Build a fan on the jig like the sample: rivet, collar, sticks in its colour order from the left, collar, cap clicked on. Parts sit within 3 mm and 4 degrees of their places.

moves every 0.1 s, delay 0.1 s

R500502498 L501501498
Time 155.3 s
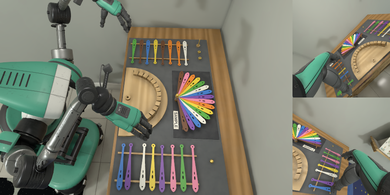C558 R485662321500600500597500477096t515488623i521606624m504606625r487607622l472604602e413670280 L463657435499600500403499524096t515512623i521394624m504394625r487393622l472396602e390666469

R501502498 Lm500502500
Li498500500m500519499r500511501l500502501
Li496500500m500544485r500542494l502524507
Li495500500m501555462r502563467l506554496
Lm502540457r503550448l507561468
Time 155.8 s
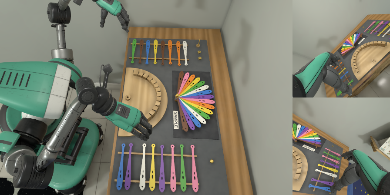C558 R485662321500600500597500477096t515488623i521606624m504606625r487607622l472604602e413670280 L463657435499600500403499524080t515512623i517394624m504440609r488438613l474424609e390666469

Li498500500m502517469l505538455
Lm501504488l501511465
Lm500501494l500500486
Lm500500495r500499495l501500495
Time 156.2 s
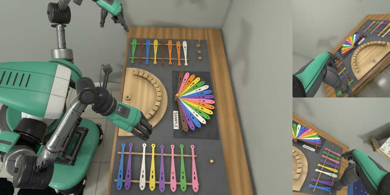C558 R485662321500600500597500477096t515488623i521606624m504606625r487607622l472604602e413670280 L463657435499600500403499524071t515512623i515395624m506456578r490460571l478462563e390666469

Ll501499497
Ri501500500r500489501l500498501 Lr500500498l501500498
Ri502500500m501500500r500458494l502476507 Lr500500499l500499499
Ri502500500m502500500r502437467l506446496
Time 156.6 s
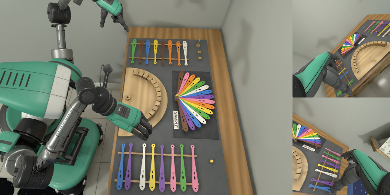C558 R485662321500600500597500477096t515488623i522605624m504606625r487589622l472597606e413670280 L463657435499600500403499524072t515512623i515394624m506456574r490460567l479462560e390666469

Rm502500500r503450448l507439468
Rl505462455
Rl501489465
Rl500500486
